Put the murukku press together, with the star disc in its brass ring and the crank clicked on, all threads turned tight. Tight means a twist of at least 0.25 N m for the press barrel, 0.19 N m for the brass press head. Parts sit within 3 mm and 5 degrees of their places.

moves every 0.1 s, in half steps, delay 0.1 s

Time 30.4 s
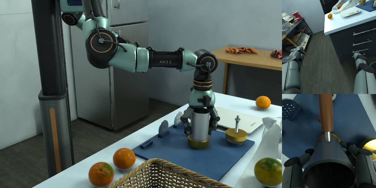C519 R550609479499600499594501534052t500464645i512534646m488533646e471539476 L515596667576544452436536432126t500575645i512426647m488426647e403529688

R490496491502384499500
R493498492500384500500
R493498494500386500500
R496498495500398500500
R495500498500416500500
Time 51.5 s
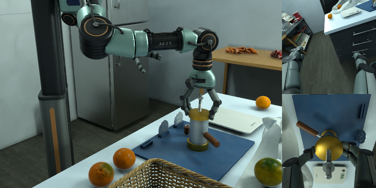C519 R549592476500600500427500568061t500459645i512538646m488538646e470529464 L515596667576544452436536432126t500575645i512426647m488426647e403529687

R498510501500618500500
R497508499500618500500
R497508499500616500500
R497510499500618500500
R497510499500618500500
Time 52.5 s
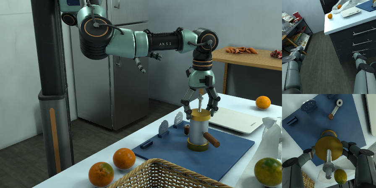C519 R549592476500600499594500534061t500459645i512537646m488538646e470529465 L515596667576544452436536432126t500575645i512426647m488426647e403529687

R496508500500618500500
R496510500500618500500
R496510500501616502500
R496508501501618502500
R496508501501620502500
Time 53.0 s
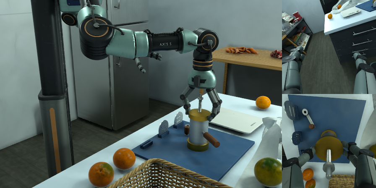C519 R549592476500600499578500438061t500459645i512538646m488538646e470530465 L515596667576544452436536432126t500575645i512426647m488426647e403529687

R496510501502618499500
R496508501502618499500
R496508501501616502500
R498510501501616502500
R498508501500618500500
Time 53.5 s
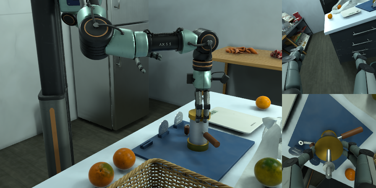C519 R549592476500600500487500401061t500459645i512538646m488538646e470530465 L515596667576544452436536432126t500575645i512426647m488426647e403529687

R496508501502614499500
R498510501502604499500
R498510501503588501500t500527494i500477496m500477496
R498504501503554501500t500509499i500492499m500492499
R498498501t500499500i500501500m500501500
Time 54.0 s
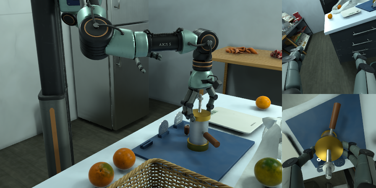C519 R549592476500600500413500452061t500459645i512538646m488538646e470530465 L515596667576544452436536432126t500575645i512426647m488426647e403529687

Rt500498500i500502500m500502500
Rt500498500i500503500m500503500
Rt500497500i500504500m500504500
Rt500496500i500506500m500506500
Rt500497500m500504500
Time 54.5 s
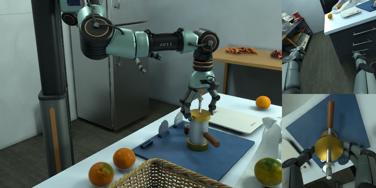C519 R549592476500600501409500460069t500456645i512542646m488542646e470529464 L515596667576544452436536432126t500575645i512426647m488426647e403529687

R498498501500492500500i500502500
R497498499500464500500
R497498499499432498500
R497498499499408498500
R498498501500394500500
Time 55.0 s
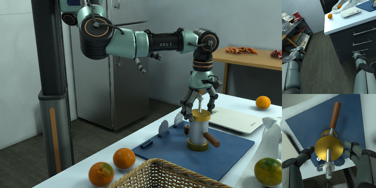C519 R549592476500600501421500439075t500453645i512546646m488545646e470529464 L515596667576544452436536432126t500575645i512426647m488426647e403529687

R498498501500390500500
R498498501500386500500
R497498499500388500500
R498498501500388500500
R498498501500386500500
